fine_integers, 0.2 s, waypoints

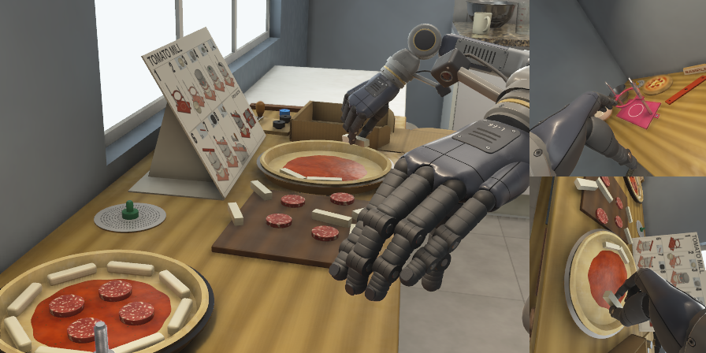R 559 -382 927, 31 -29 -90, 54 84 -8, 3, tips 14 34 124, 15 61 126, 7 43 73, -10 40 65, -21 39 58. L 355 484 1086, 28 29 -91, -44 -81 -39, 96, tips 15 12 123, 21 -106 124, 4 -106 125, -13 -107 122, -28 -104 102. Base. Camera 304 924 1322, 31 -88 -35, -94 -34 2
55946,-38154,92725,7473,26324,-2775,337,1420,3377,12446,1534,6113,12589,672,4315,7272,-995,4046,6453,-2105,3923,5813,35463,48391,108571,-26710,7095,-2898,9600,1505,1200,12308,2111,-10567,12423,397,-10620,12530,-1254,-10690,12154,-2813,-10439,10221,0,0,0

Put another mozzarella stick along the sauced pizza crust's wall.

56141,-39577,92037,7550,26229,-2892,0,1462,3636,12390,1574,5895,12475,666,4304,7268,-1001,4055,6441,-2154,3920,5867,35465,48388,108569,-26721,7095,-2901,9600,1501,1195,12310,2112,-10562,12425,394,-10616,12531,-1257,-10692,12153,-2815,-10437,10222,-14,-12,2
